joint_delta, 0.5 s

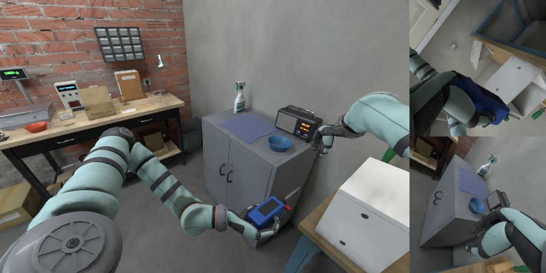R joints 93 19 -56 49 91 -80 39, 641 35 273, 0 0 -100, 86 51 0, 17, tips 13 24 105, 20 54 106, 5 55 105. L joints 69 72 -106 134 -66 -49 65, 397 98 176, 94 -35 0, 35 94 0, 37, tips 16 -12 104, 18 -61 105, 4 -61 105. Torso joints 320. Base. Head 38 29. Camera 94 58 593, 66 54 -52, 62 -78 -3

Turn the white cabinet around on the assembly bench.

R495512501519501497506501t500500500i500500500m500501500 L502495501505516499483485t499482497i499514496m500508497 B542617503 E499500
